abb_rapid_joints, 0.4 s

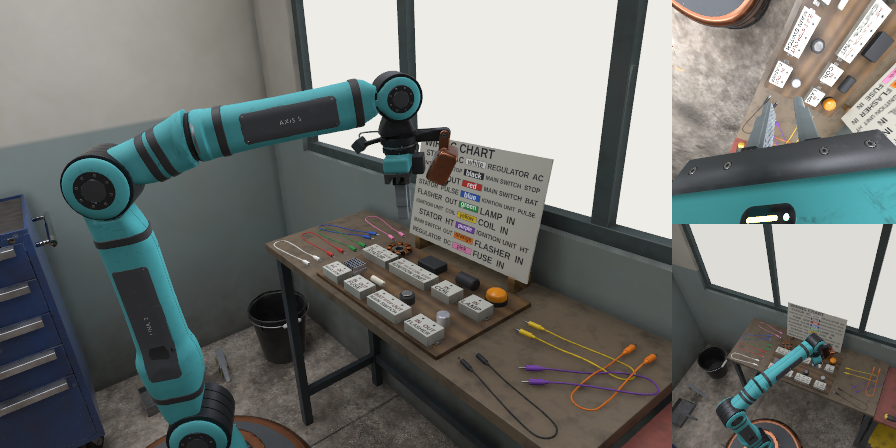R joints 60 -10 95 0 93 22, 309 -429 300, 1 -4 -100, 99 14 1, 26. Base. Camera -547 -692 658, 83 40 -39, 40 -91 -10
MoveAbsJ [59.8,-9.8,95.0,-0.4,92.7,22.3], vmax, fine, tool0;
g_MoveTo 25.5;
Set_base [0.0,0.0,0.0];

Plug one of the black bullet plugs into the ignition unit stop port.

MoveAbsJ [67.3,-3.7,97.6,5.5,94.4,32.3], vmax, fine, tool0;
